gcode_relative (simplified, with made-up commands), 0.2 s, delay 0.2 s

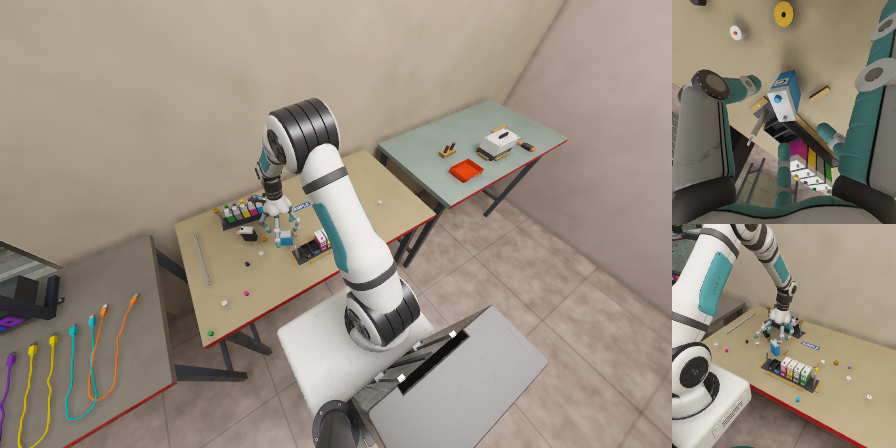R 558 56 112, -20 10 -97, -17 -98 -7, 88, tips 0 -52 146, 113 -37 129, 31 42 147, -31 42 147, -112 -36 129. Base. Camera 4 148 861, 49 -31 -82, -53 -85 0

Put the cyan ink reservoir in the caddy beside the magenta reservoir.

G91 G1 X-0.7 Y-0.3 Z-11.9 A0.0 B0.1 C-0.2 S54.2
M100 (thumb) 0.0 6.9 0.0
M100 (middle) -3.8 -6.1 0.1
M100 (ring) 4.6 -6.1 0.1
